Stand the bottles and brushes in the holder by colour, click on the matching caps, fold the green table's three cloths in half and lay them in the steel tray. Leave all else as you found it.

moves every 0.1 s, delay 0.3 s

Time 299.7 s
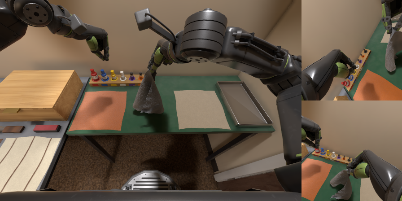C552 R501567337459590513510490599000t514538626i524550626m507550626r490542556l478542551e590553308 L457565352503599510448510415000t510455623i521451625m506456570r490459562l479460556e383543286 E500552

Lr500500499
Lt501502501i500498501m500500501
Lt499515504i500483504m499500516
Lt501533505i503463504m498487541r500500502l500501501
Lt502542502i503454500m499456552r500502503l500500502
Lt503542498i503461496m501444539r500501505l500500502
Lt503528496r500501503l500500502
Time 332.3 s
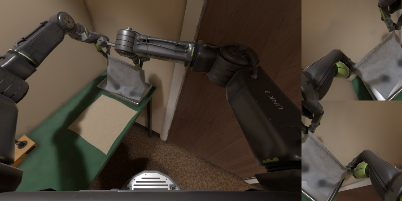C552 R485593374501599515527485595000t514538626i524550626m507550626r490542556l478542551e551549316 L442591399506599513434514426000t514461625i524451625m506452626r490457556l478458551e404556304 E500552

R505511505503500499500e499504500 L503512503503500498500
R505511504503500499500 L503511503503500499500
R505511504503500499500 L504511503504500499500
R504512503502500499500 L503512501503500499500
R503513502 L501513499
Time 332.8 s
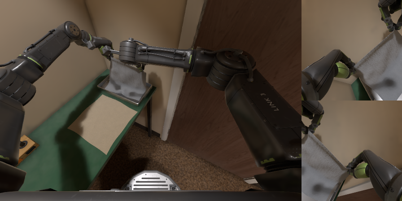C552 R487600378504598521526479594000t514538626i524550626m507550626r490542556l478542551e552552316 L444597403510598518434520427000t514461625i524451625m506452626r490457556l478458551e406560305 E500552

R502513500501499499500 L500512498501500500500
R503513500 L501512497
R502512499 L500512496501500500500
R502511498 L499511495
R500510494499500501500 L498509492499500500500
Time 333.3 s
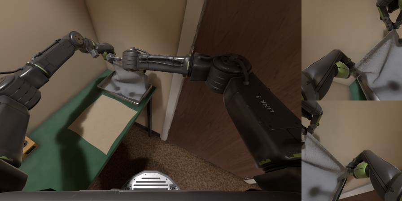C552 R488607380505597524525476594000t514538626i524550626m507550626r490542556l478542551e552556316 L445605404511597522435524428000t514461625i524451625m506452626r490457556l478458551e406565304 E500552

R498508491498500501500 L497507489498500501500
R498508490498500501500 L496506488498500501500
R497508489498500502500 L496506488498500501500
R498508490498500502500e498502500 L497507488498500501500
R498508490498500501500 L496507488498500501500
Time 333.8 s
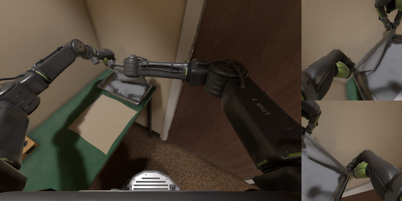C552 R488613378505597523526477594000t514538626i524550626m507550626r490542556l478542551e551560316 L444611401511597521435523428000t514461625i524451625m506452626r490457556l478458551e403568302 E500552

R497507490498500501500 L496507489498500501500
R497508490498500501500 L496507489498500501500
R498508490498500501500 L497507489498501501500
R498508490498500501500 L497508489497501502500
R498508491498500501500 L497508490
